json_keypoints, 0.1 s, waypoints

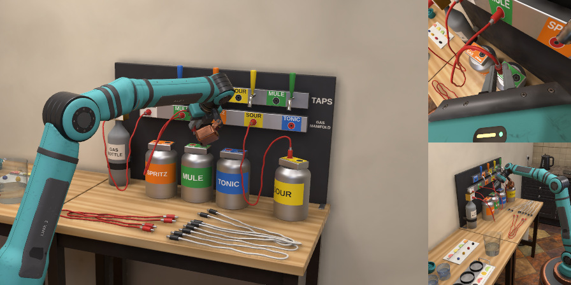R 759 -440 1062, 61 39 -69, 55 -83 2, 14. Camera -1212 -557 1493, 97 2 -24, 3 -100 3
{"arm": {"points": [685.3, -486.7, 1145.0, 749.5, -426.1, 1062.0, 768.3, -454.3, 1062.8]}}

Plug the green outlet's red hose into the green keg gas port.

{"arm": {"points": [693.4, -490.7, 1131.1, 768.0, -430.8, 1058.0, 779.0, -447.9, 1058.1]}}
